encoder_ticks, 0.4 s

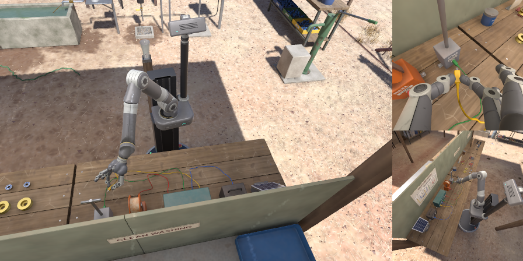R joints 67 27 24 120 52 -19 43, 497 -479 182, 44 -55 -71, -77 -64 2, 8, tips 0 -17 175, 30 94 177, 0 14 177, -30 95 176. Torso joints 844. Camera 1230 -258 1554, -57 24 -79, 32 94 6
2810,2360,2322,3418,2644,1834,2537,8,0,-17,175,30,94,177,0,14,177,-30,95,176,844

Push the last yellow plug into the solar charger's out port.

2631,2206,2247,3504,2869,1867,2410,0,0,14,158,30,94,176,0,-31,147,-30,94,177,844
